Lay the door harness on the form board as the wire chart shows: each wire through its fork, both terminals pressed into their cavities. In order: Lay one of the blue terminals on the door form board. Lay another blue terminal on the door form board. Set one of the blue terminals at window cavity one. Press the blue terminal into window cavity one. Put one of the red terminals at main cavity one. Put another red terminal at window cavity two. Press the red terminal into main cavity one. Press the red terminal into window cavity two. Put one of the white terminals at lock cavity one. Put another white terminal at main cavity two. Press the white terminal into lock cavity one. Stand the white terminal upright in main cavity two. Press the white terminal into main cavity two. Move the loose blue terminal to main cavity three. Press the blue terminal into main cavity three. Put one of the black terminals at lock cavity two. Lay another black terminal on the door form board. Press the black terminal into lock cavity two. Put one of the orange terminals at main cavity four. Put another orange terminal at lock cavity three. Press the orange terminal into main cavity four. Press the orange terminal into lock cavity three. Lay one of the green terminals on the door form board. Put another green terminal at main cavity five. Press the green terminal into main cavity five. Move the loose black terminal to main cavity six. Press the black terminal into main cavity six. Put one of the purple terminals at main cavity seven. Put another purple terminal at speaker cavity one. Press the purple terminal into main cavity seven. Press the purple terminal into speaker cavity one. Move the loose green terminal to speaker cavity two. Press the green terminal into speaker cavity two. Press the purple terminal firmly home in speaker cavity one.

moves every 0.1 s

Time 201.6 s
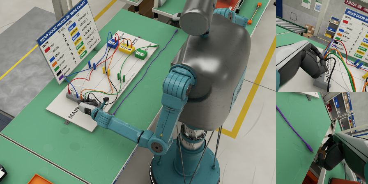C550 R562853689514593533412496548006t517532606i518562608m507544574e634795620 L432841523497548588600505500000t518465606i519445608m506456563e523822449

L496499488484507505500
L497499488483508505500
L497500488483508505500
L497500488483508505500
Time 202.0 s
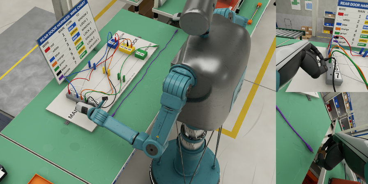C550 R562853689514593533412496548006t517532606i518562608m507544574e634795620 L431842518502568573599510487000t518465606i519445608m506456563e517819443

L497500488482508505500
L498501488482508505500
L497503488483508505500
L497505487483508505500
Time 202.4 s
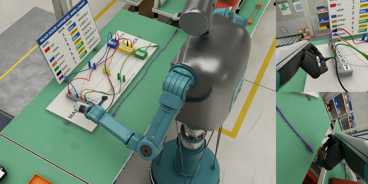C550 R562853689514593533412496548006t517532606i518562608m507544574e634795620 L430844512504584553596512473000t518465606i519445608m506456563e511815438

L497507487483508504500
L497507487483507505500
L497509487483507505500
L497509488483508505500
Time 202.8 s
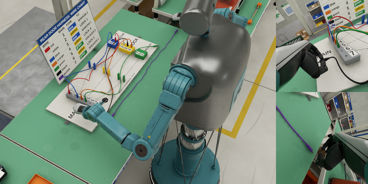C550 R562853689514593533412496548006t517532606i518562608m507544574e634795620 L429847505502595530591510460000t518465606i519445608m506456563e506811435

L497510488484507504500
L498512489486506504500
L498512491488505504500
L498512494489504504500
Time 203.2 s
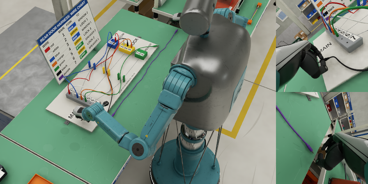C550 R562853689514593533412496548006t517532606i518562608m507544574e634795620 L427852500498599511587507451000t518465606i519445607m506456563e503809434

L499512496490502504500
L501512498490500504500
L501510500490499505500
L501508501487498507500
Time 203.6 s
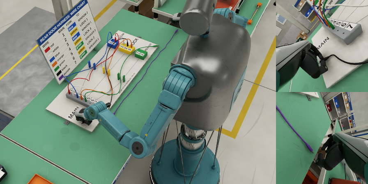C550 R562853689514593533412496548006t517532606i518562608m507544574e634795620 L427857499492600496586505450000t518465606i519445607m506456563e503810436

L500505501486498508500
L500502501491498506500
Lt500495498i501505498m500499500
L500501500499500500500
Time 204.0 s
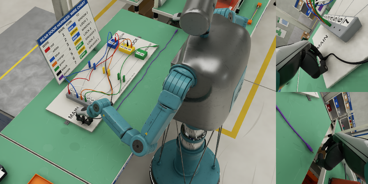C550 R562853689514593533412496548006t517532606i518562608m507544574e634795620 L427858499485598485587505451000t518465605i519445608m506455563e504812440

hold
hold
L500502499494500503500
L499502497488499506500
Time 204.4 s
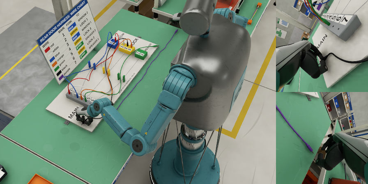C550 R562853689514593533412496548006t517532606i518562608m507544574e634795620 L427858498483596479587505451000t518465605i519445608m506455563e503813441

L498502497485499507500
L498502497486499507500t501494498i501506496
L499502498491499504500t501492497i501507496
Li501508495
